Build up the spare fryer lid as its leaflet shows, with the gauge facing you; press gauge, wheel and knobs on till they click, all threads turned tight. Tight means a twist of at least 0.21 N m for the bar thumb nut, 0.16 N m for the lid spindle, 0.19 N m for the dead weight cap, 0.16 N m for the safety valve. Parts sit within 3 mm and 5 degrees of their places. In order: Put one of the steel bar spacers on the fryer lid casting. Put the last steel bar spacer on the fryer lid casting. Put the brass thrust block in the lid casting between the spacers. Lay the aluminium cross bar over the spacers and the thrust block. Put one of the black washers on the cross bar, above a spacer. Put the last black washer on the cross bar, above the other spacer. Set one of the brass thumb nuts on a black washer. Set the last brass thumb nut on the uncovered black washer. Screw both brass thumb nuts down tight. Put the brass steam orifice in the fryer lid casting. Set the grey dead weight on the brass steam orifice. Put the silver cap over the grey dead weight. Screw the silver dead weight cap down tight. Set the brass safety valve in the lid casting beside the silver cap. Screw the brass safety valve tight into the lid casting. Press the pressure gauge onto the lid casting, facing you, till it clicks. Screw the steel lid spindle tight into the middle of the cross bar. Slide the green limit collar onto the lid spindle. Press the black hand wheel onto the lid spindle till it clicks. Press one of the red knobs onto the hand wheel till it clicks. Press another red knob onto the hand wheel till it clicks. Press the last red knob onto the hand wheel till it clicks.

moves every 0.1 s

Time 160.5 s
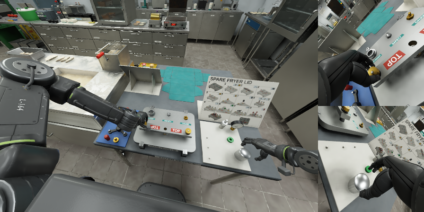C549 R614637290500600500466500594061t512503604i520576605m505576605r492534555l482533550e629558204 L480633326500600500477500403022t518477604i520442605m504443605r491465547l482465543e412546307

L498499500
Lt489467484r500499499
hold
hold
Lt492477491i499512497m500510496e496503498
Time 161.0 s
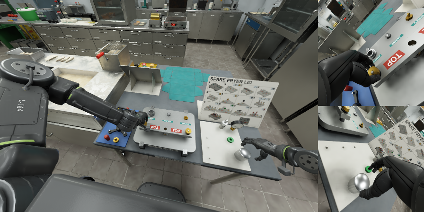C549 R614637291500600500466500594061t512503604i520576605m505576605r492534555l482533550e629558204 L480633326500600500476500403022t519477604i520442605m504443605r491464547l482465543e412546306

L499498500t497495499i500503499m500503499
Lt500501500i500499500m500499500e493505497
L498496500t499501500i500499500m501498500
L492486497500501500500t499501500i500498500m500498500e483501489
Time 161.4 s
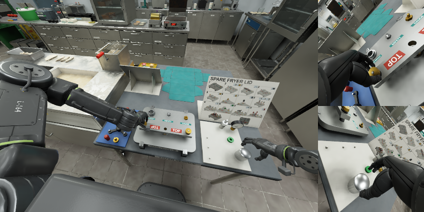C549 R614636290500600500466500594061t512503604i520576605m505576605r492534555l482533550e629558203 L480632326500600501476501403025t520479604i521441605m504442605r491464547l482465543e410548305

L486476495500502500500t499501500i500497500m500498500e472500480
L482478494500508500500t497507500i499493500m500494500r500501502l500500501e463505472
L480488493500514500500t496507500i499495500r500503503l501502502e461509468
L476500492500519500500t495505500i500498500m501496500r500500504l500502504e460512463
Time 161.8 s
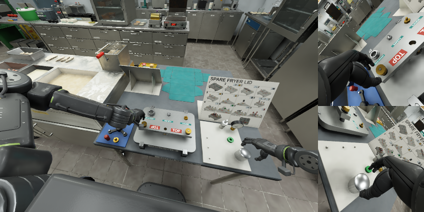C549 R614637290500600500466500594061t512503604i520576605m505576605r492534555l482533550e629558203 L476626325500600500471500404034t518483604i520436605m504438605r491465548l482465543e399549297

L472507491500521500500r500501503l500501503e462514459
L468511489500522500500t497500500i500501500r500499504l500500502e462515454
L466512488500522500500l500500501e466515451
L465512488500522500500r500499503l500500501e471514451
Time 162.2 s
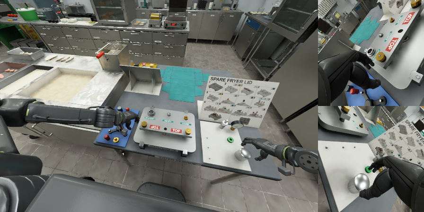C549 R614636290500600500466500594061t512503604i520576605m505576605r492534555l482533550e629558203 L467628322500600500447500415039t513486604i520435605m505435605r492466552l482467547e386554281

L465512488500521500500r500500502l500500501e477512454
L466512489500521500500l501500501e482509457
L466512489500522500500r500501501l501500501e486506463
L466512489500522500500l500500501
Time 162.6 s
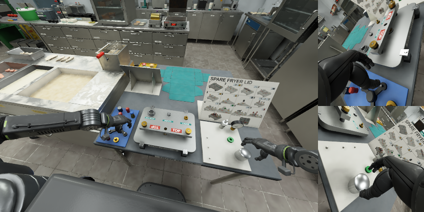C549 R614636291500600500466500594061t512503604i520576605m505576605r492534555l482533550e630558204 L454633317500600500425500434038t513486604i520436605m505435605r492466555l482467548e379557266

L465512489501522500500l500500502
L466512489501522501500
L468512489500521501500
L474515491500517500500
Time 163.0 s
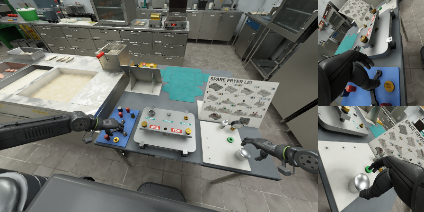C549 R614636291500600500466500594061t512503604i520576605m505576605r492534555l482533550e630558204 L443637314500600501412500452038t513486604i520436605m505435605r492466555l482467550e376558257

L481517493500513500500
L490513496
hold
hold
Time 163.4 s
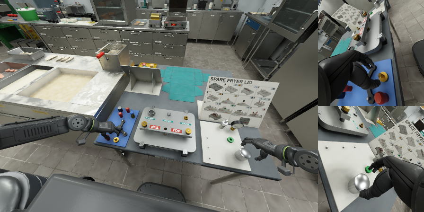C549 R614636291500600500466500594061t512503604i520576605m505576605r492534555l482533550e630558204 L437642312500600501406500465038t513486604i520436605m505435605r492466555l482467550e377558257

hold
Lt500497500i500503500m500503500
Lt500495500i500505500m500505500
Lt500495500i500505500
Lt500496500i500505500m500505500
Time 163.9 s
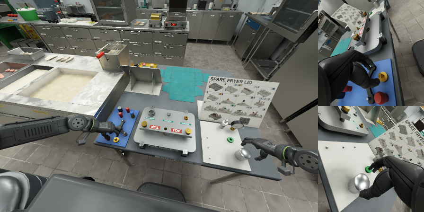C549 R614636291500600500466500594061t512503604i520576605m505576605r492534555l482533550e630558204 L437642312500600501406500465030t513482604i520440605m505440605r492466555l482467550e376558257

Lt500496500i500505500m500505500
Lt500496500
Lt499500500i500501500m501500500
Lt500491498i499505499m500504499r500500499l500500499
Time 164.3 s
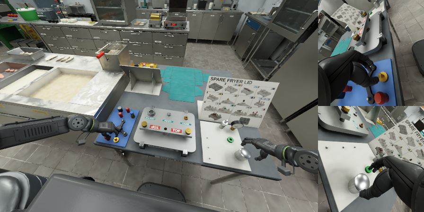C549 R614636291500600500466500594061t512503604i520576605m505576605r492534555l482533550e630558204 L437642312500600501406500466022t513479605i520444605m505444605r492466555l482467550e376558257

L499501499t500498500i500501500m500501500r500501500l501500500
L499508498t501492498i500504499m500504499r500500499l500500499
L500516498t500502501i500498501m500499501r500500501l500500501
L500521497499500500500
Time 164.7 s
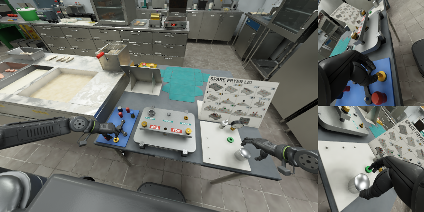C549 R614636291500600500466500594061t512503604i520576605m505576605r492534555l482533550e630558204 L437645312500600501406500466014t513473603i520447605m505446605r492466555l482467550e377558259

L500521498i500498500
L500514498
L500507499
hold
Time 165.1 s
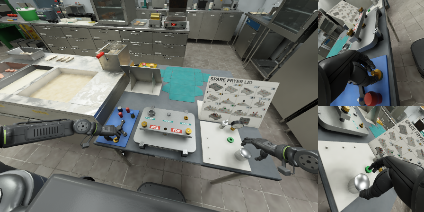C549 R614636291500600500466500594061t512503604i520576605m505576605r492534555l482533550e630558204 L437650311500600499406500466019t513476605i520445605m505445606r492466556l482467551e378559263

hold
hold
L500500500t500496500i500502501m500504500
L500501501t500494500i500504501m500506500
Lt500494500i500505500
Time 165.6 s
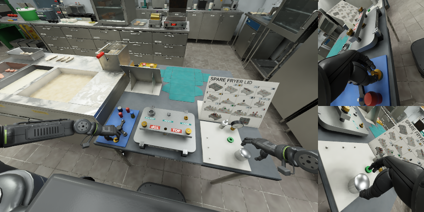C549 R614636291500600500466500594061t512503604i520576605m505576605r492534555l482533550e630558204 L437651312500600500406500466016t513475605i520446606m505447606r492466556l482467551e378559263

Lt500495500i500507500m500506500
Lt500500499i500507499m500501499
Lt500500499
Lt500493498i499502499m500504498r500500499l501500499
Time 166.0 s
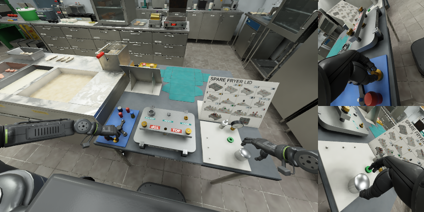C549 R614636291500600500466500594061t512503604i520576605m505576605r492534555l482533550e630558204 L437651312500600500406500466009t513473605i520453606m505450605r492466556l482467551e378559263

Lt501487496i499502498m500506498r500500497l501500498
Lt501487497i499502499
L500497500t501489497l500500498
L502486502i499504498r500500498l500500498
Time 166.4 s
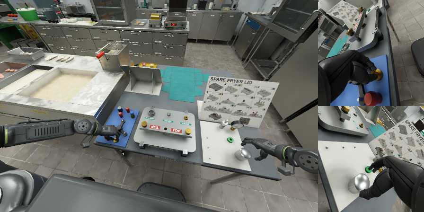C549 R614636291500600500466500594061t512503604i520576605m505576605r492534555l482533550e630558204 L437651312500600500406500466007t513471605i520451606m506451606r492466553l482467548e378559263

L507475505i499505498r500500498
L518471514500498500500r500500498l501500498
L529474524500495500500r500500498
L539480533500493500500t501488496i499506498m499507497r500500498l500500498
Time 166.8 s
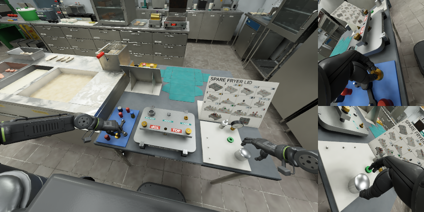C549 R614636291500600500466500594061t512503604i520576605m505576605r492534555l482533550e630558204 L442642317500600500407500463007t513471605i520452605m506451606r492467551l483467546e379558265

L544485537500492500500t501487496r500500498l500500498
L545487538501492499500r500500498
L546488538501492499500m500507497r500499498l500499498
L545488537501492499500
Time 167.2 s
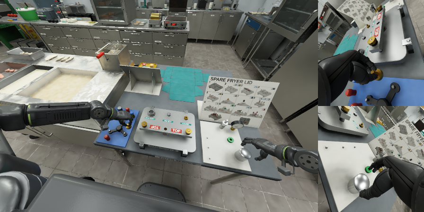C549 R614637290500600500466500594061t512503604i520576605m505576605r492534555l482533550e630558203 L458638330500600499411500455006t513470605i520452605m505451606r492466549l482467544e386558280

L546488537501492500500
L545488538501492500500
L545488539501492500500r500499499l500499499
L545488538501492500500
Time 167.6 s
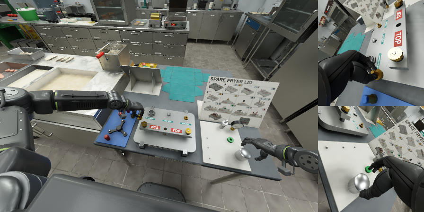C549 R614636290500600500466500594061t512503604i520576605m505576605r492534555l482533550e629558203 L473634343500600499416499447006t513470605i520452605m505451606r492466548l482466543e397558295

L544490537501492500500
L537497530501493499500
L527505523501495499500
L515508512
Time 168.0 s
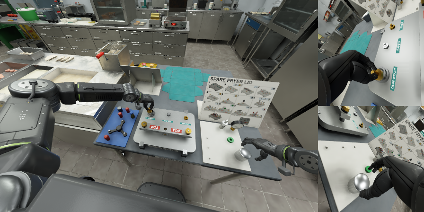C549 R614637290500600500466500594061t512503604i520576605m505576605r492534555l482533550e629558203 L487633355500600499420500440006t513470605i520452605m505451606r492465547l482465542e409560305

L505505505501498500500
L500501501
hold
hold
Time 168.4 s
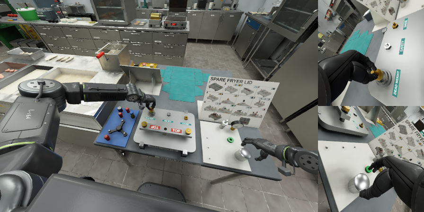C549 R614636290500600500466500594061t512503604i520576605m505576605r492534555l482533550e629558203 L489634356500600500421500438006t513470605i520452605m505451606r492465547l482465542e412561306

hold
hold
hold
L498499499
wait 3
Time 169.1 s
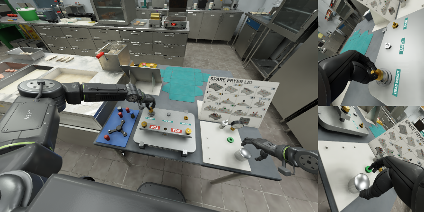C549 R614636290500600500466500594061t512503604i520576605m505576605r492534555l482533550e629558203 L488634356500600500421500438006t513470605i520452605m505451606r492465547l482465542e411561306

hold
L499501498503500499500
L499502497505500498500
L499503496
L499504497
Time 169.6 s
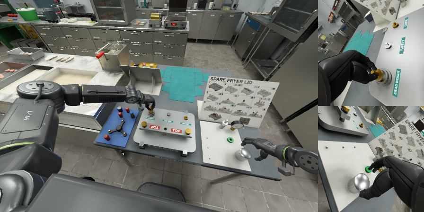C549 R614637290500600500466500594061t512503604i520576605m505576605r492534555l482533550e629558203 L488635356501600504421504438006t513470605i520452605m505451606r492465547l482465542e410562305

L499505498501500500500
L499506499
L499506499
L499506499
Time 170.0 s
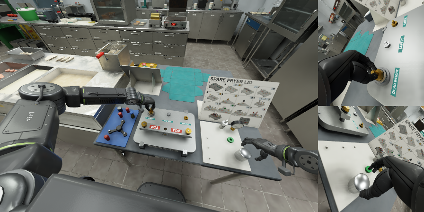C549 R614637290500600500466500594061t512503604i520576605m505576605r492534555l482533550e629558203 L488637356501600505421504438006t513470605i520452605m505451606r492465547l482465542e410563305

L500505499
L500505499
L499505499
L499505499
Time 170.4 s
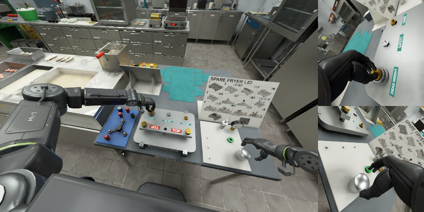C549 R614637290500600500466500594061t512503604i520576605m505576605r492534555l482533550e629558203 L488639356501600505421504438006t513470605i520452605m505451606r492465547l482465542e411565305

L499506499
L499505499e503499502
L499503499
hold
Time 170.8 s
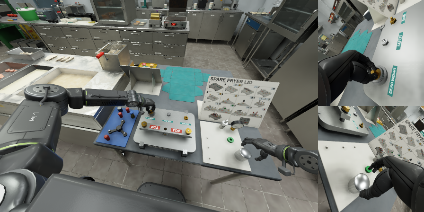C549 R614636290500600500466500594061t512503604i520576605m505576605r492534555l482533550e629558203 L488641356501600505421504438006t513470605i520452605m505451606r492465547l482465542e411565305

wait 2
Lt501494498i499503499m500504498
L498498500t499500500i500501500m500501500
L493488501t500501500i500499500m500499500
L484478503t500501500i500498500m500498500
